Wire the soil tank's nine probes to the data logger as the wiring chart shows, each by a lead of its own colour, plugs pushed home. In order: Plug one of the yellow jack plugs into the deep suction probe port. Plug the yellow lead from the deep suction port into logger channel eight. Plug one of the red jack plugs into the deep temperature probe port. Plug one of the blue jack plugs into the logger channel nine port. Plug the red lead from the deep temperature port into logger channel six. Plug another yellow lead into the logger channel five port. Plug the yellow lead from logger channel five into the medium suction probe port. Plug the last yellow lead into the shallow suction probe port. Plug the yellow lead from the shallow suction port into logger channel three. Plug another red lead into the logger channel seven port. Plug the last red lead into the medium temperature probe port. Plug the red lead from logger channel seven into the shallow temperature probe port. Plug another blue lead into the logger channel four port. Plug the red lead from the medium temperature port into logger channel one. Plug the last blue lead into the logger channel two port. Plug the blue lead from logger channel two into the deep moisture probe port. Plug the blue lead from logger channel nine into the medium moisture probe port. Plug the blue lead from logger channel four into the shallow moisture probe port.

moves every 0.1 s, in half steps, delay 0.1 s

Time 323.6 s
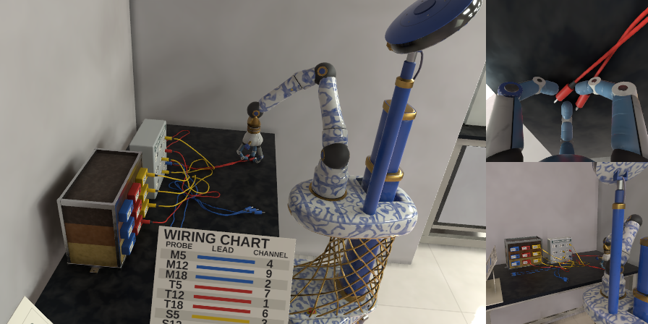C530 R528747678501600500434501575030t500477633i520511633m480512633e594637673

R502510502i492495500m509495500
Rt500503501i497498501m504498501
Rt500497501i502501501m504498501
Rt500499500i498499499m502499499
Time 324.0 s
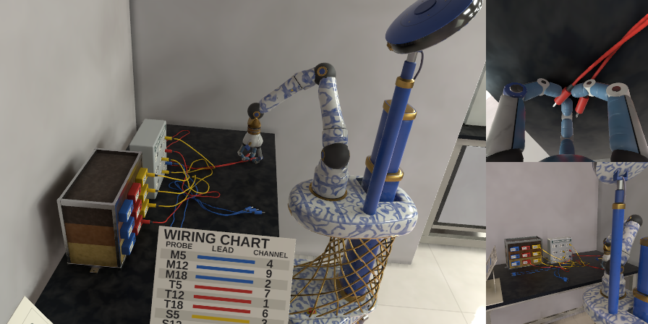C530 R528748677500600500433500575016t500483632i513508632m487508632e594638674

Rt500503499i494496497m506497497
Rt500506497i489494494m508495494
Rt500506498m508495495
Rt500506498
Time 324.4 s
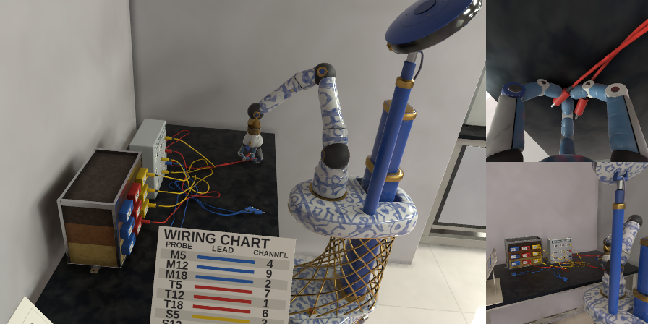C530 R528748677500600500433500575011t500483630i510507630m492506629e593638674

hold
Rt500506498
R500502500
R500482500
R500460500
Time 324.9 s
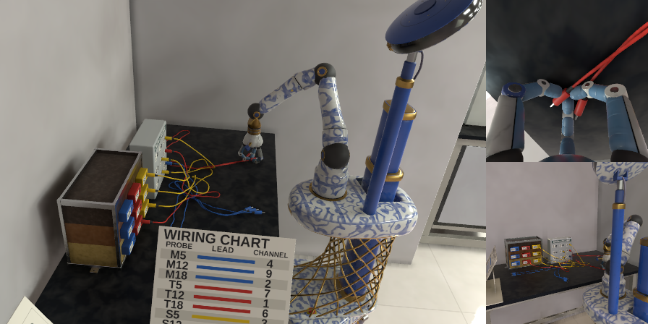C530 R528748677500600500433500575010t500483630i510507630m493506629e594638674

R498442494500506500500t500506498i494494497m504496498
R492440484500514500500i495495497m503497498
R480464466500530500500i494494496m504496497
R472494446500544500500t500507496i493494494e466484464
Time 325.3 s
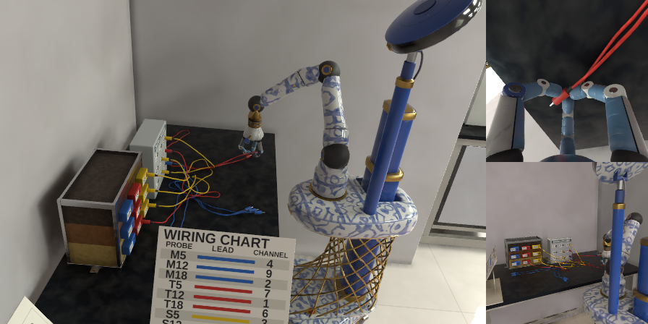C530 R527738676500600500437500578010t500483632i509507631m493506630e597633669

R466510436500552502500t500508496i492493494m505495495e456488464
R468514434500554502500e458492468
R488518446498548502500e472492474
R512524462498538502500
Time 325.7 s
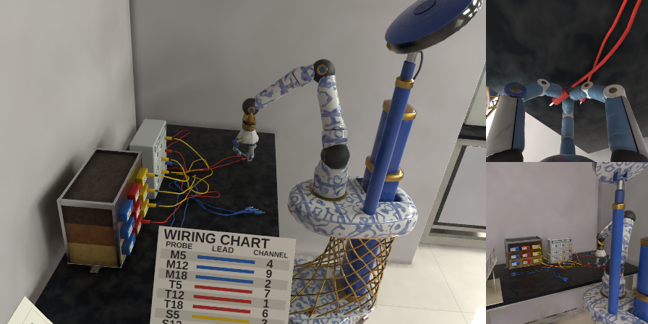C530 R520739662501600500473500596009t500483632i509507631m493506630e587630660

R538528484500520502500
R550530500500506500500
R544530506t500506497i495494496m504496497
R530528506t500505497i496495496m503497497
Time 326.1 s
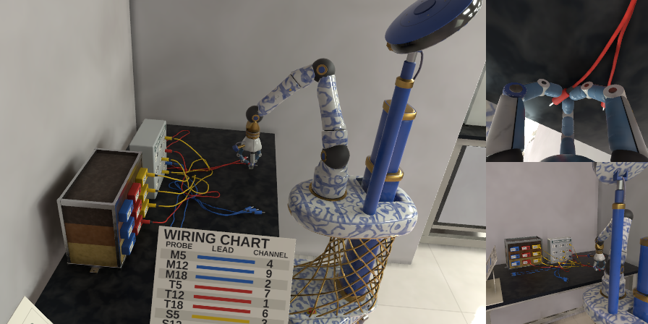C530 R527744659500600500486500599009t500483632i509507631m493506630e589629658

R514518502t500502499i498498499m501499499
R504506500t500499500i501500500m499500500
Ri501500500m499500500
Rt500497501i501500500m498501500
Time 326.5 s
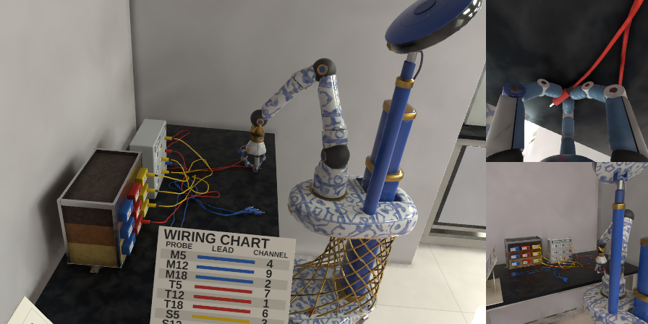C530 R531748659500600500486500599011t500483631i510508631m493507630e589629658

Rt500497501i502501500m497501500
Rt500493501i507503500m492503501
Rt500491503i510504501m490504502
Rt500491503i511503501
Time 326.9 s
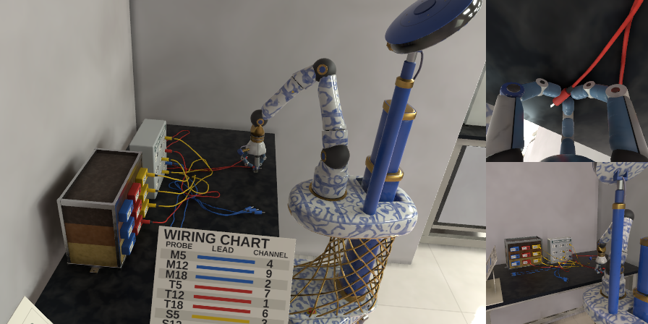C530 R531748659500600500486500599016t500480631i512510631m489508630e589629659

Rt500493503i509502502
R500498500500500500500t500499502i504501501m498500501
R500480500500502500500t500505500i496497499m503497499
R500462498502508502500t500509498i490495496m508495496e524486480
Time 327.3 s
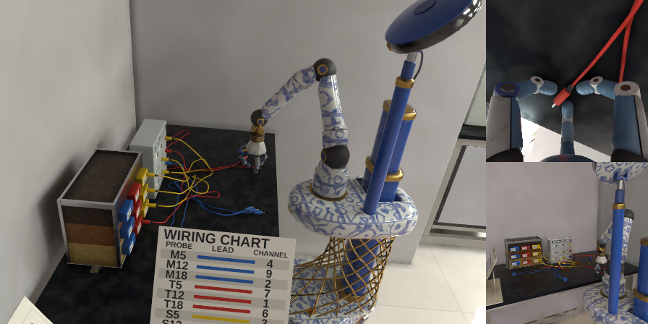C530 R531748659500600499486501599032t500475632i522512632m482511632e590629658

R498466496502526506500t500510496i487493494m511494494e526486482
R498482494504542508500t500507497e518490484
R498492492506552510500t500496503i504503504m494503504
R498496488506554510500
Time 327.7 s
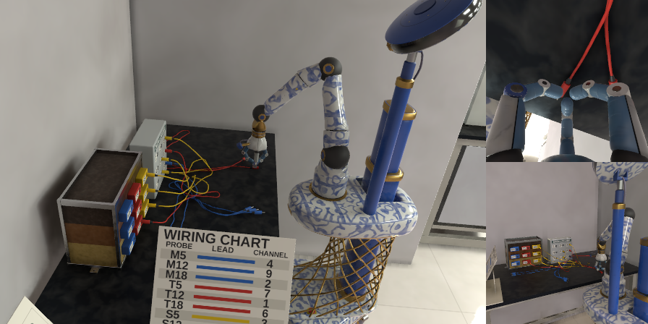C530 R531742659496600503509498600008t500486629i510506627m492505627e594625652

R496496488506556510500t500495503
R496496490508556510500
R496494490510558508500
R496494488510558508500m499501500
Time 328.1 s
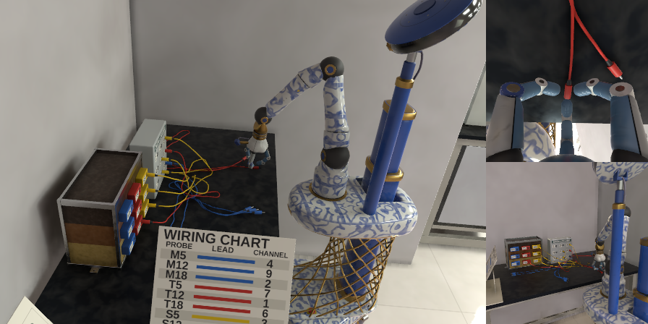C530 R530741657493599510544494589024t500480633i517510633m483510632e593623645

R494494490510556506500
R494494490510556504500
R494496490512558502500
R494496490512558502500
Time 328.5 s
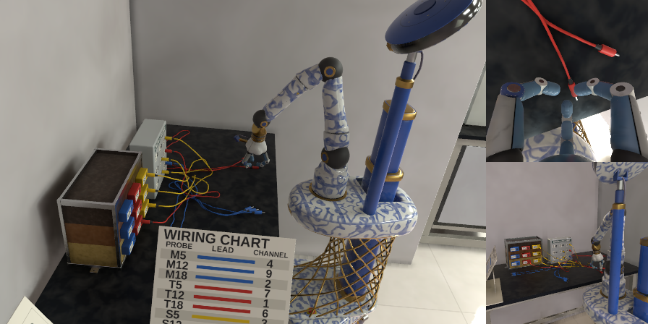C530 R529740655496598520578490562025t500480633i517511633m482510632e590622639

R494496490512558502500
R494496490512558500500
R494496490512558498500
R494498490510558496500
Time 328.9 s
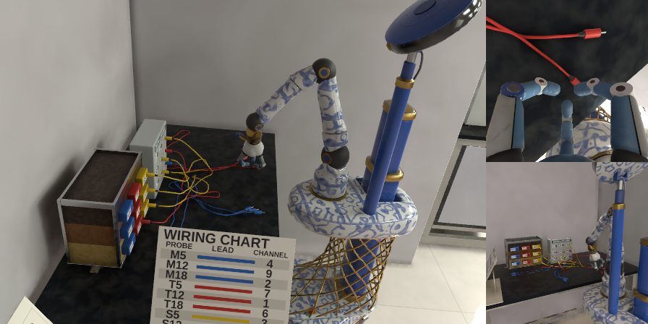C530 R528739653507596528596486523025t500480633i517511633m482510632e583623639

R494498492510558496500
R494496492510558494500
R494496492508556492500
R494498494508556492500
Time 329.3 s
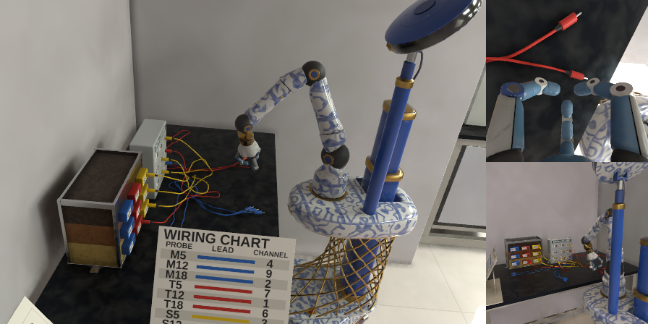C530 R528738651527592528595481474025t500480633i517511633m482510632e572629642

R494498494508558492500
R494498494506558490500
R496498494504552490500
R496498494502546492500
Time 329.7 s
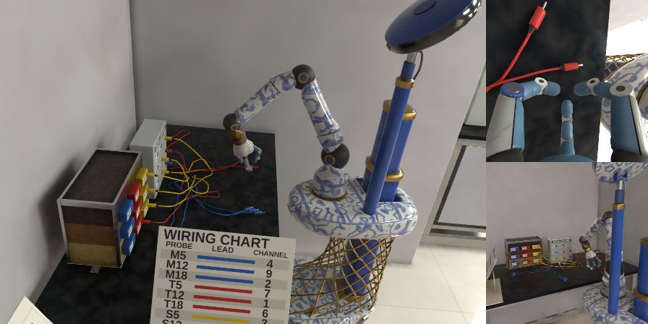C530 R527738649543588518574477436025t500480633i517511633m482510632e564634645

R498498496502536494500
R498500498502526494500
hold
R500500500500504500500
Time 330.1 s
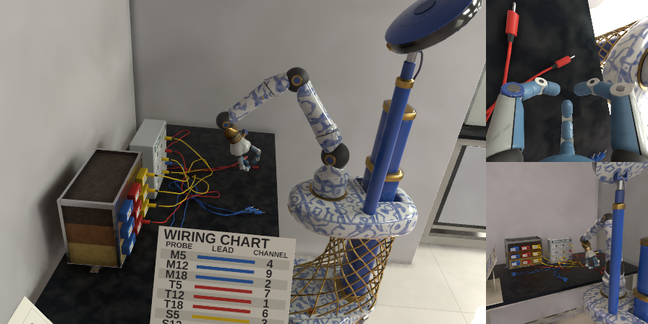C530 R526737648551586508555475420025t500480633i517511633m482510632e561636646

hold
hold
R508506514500504500500
R520514528498510500500
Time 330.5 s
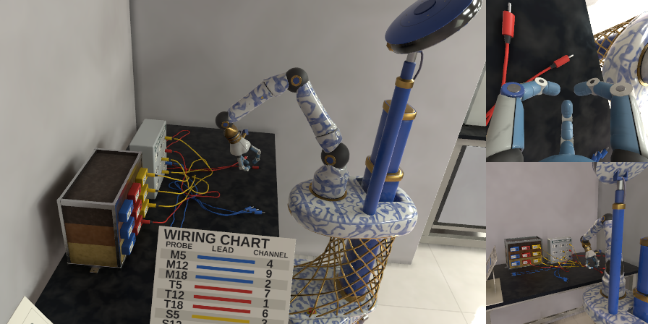C530 R526737648551586508555475420025t500480633i517511633m482510632e561636646

R526520538498512500500
R528524540500514500500
R524528534500512500500
R518528524500508500500
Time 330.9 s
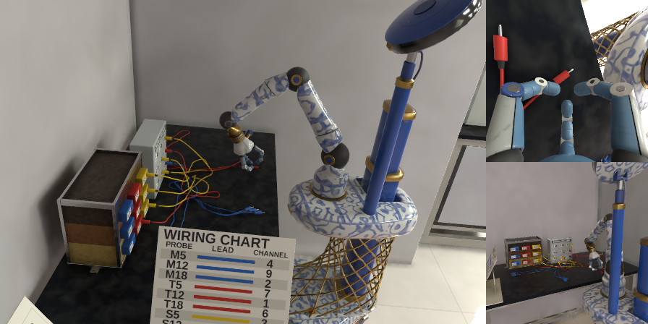C530 R531741655551586503547474416025t500480633i517511633m482510632e563636650

R508526512
R502524504t500503500i498498500m502499500
R500516500500500500500t500505500i496497500m504498500
R502512500i496497500
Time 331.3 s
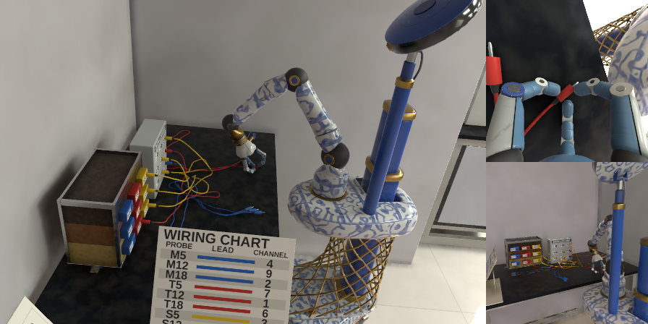C530 R533746658551586501544474414023t500481632i517510633m484511631e562638652

R502512500t500503501i495497500m502496501
R502514500t500503501i500500499m502496501
Rt500498501m502496501
Rt500499500i497498499m499497500
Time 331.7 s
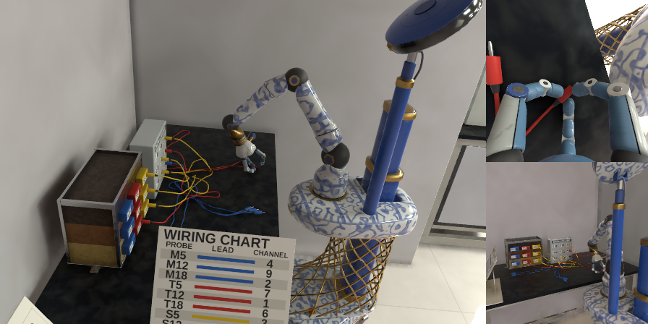C530 R533747658551586500544474414016t500486632i515509633m488510632e562638653

Rt500501499i494496497m500496498
hold
hold
R502508500t500501500
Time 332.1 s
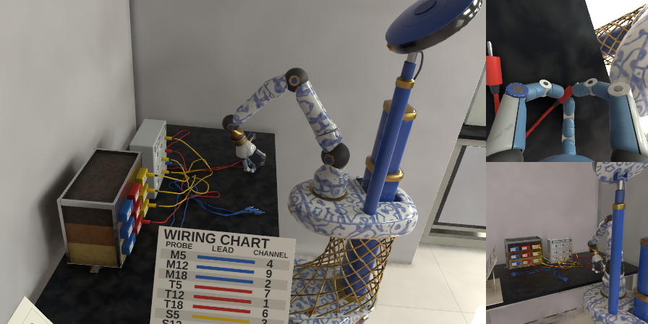C530 R533747658551586500544474414014t500486631i515509632m490509631e562638653

R502504500i496498499m500497500
Rt500501500i499500500m500499500
Rt500499500i501501500m500501500
Ri502501500m499501500
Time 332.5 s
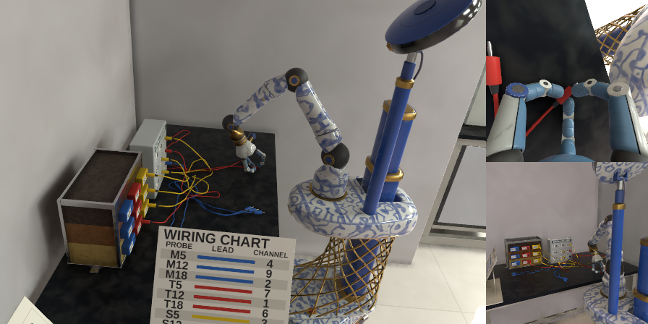C530 R533747658551586500544474414014t500486631i515508632m489509631e562638653

Rt500497500i503502500m498501500
Rt500496500i503502500m497501500
Rt500496501i501501501m496501501
Rt500496501m496502501
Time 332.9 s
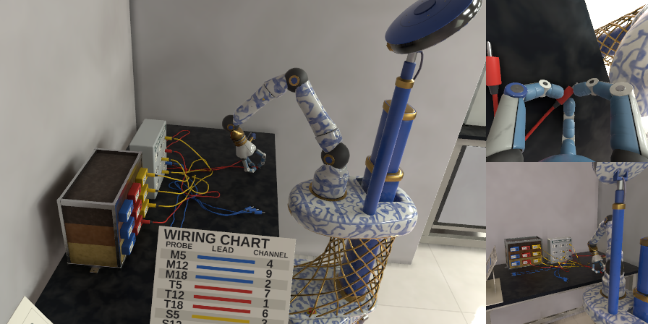C530 R533747658551586501544474414017t500485630i517510632m489510630e562638653

Rt500496502i499499500m496502501
R500504500500492500500t500496502m496501501
R500504500500486498500m496501502
R500504498500482498500t500496502m496501502
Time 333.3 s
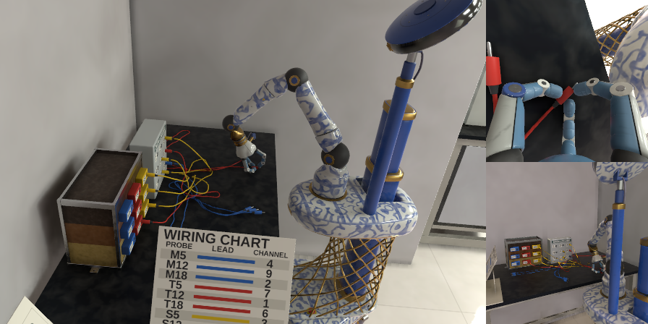C530 R534747658551586503547475416020t500483630i517510632m487511629e562638652

R498504498500482498500t500497502
R500504498500482498500m497501502
R500504496498482498500t500498502
R500506496498480498500
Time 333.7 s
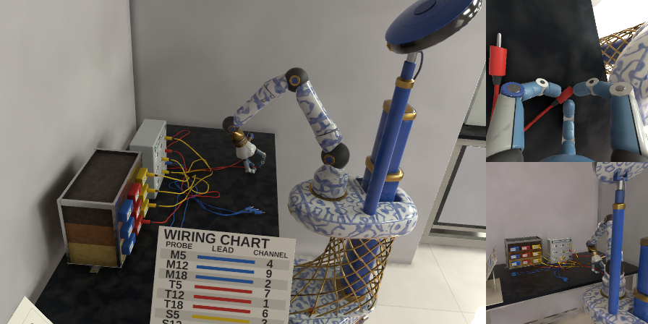C530 R534747658551586508556475421021t500481631i517509632m486511630e562638651

R500506496500480498500m498501502
R500506496500482498500
R500506498500482498500t500499502
R500506498500480498500m499500502
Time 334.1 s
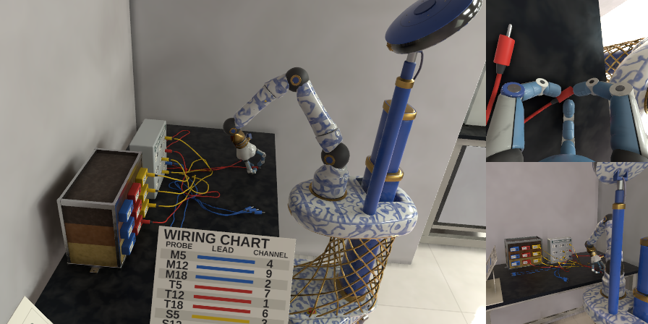C530 R533747658549586515566474430022t500481631i517509632m486512631e562637649

R500506496500480498500t500499501
R500506496500482498500m499500501
R500506498500482498500e500500502
R500506498500480498500
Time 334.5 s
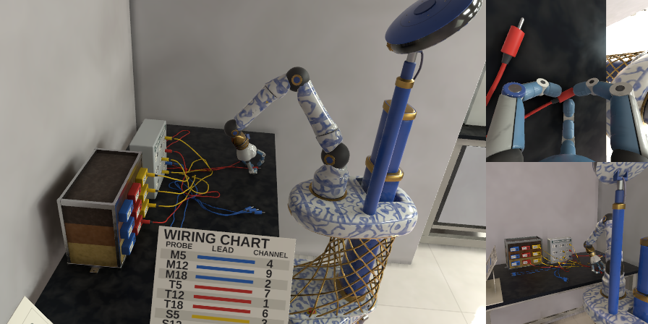C530 R533747658546586521575475439021t500482631i517509632m486511631e563636648

R502506498500480498500
R502504496500482498500
R500504496500482498500
R500506496500480498500t500499501
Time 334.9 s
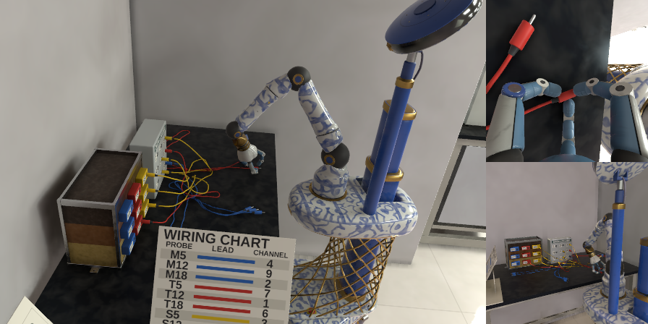C530 R533747658544586526581475448021t500482631i517509632m486511631e564635648

R500506498500480498500m498500500
R502504498500482498500
R502504498500482498500
R502504498500480498500
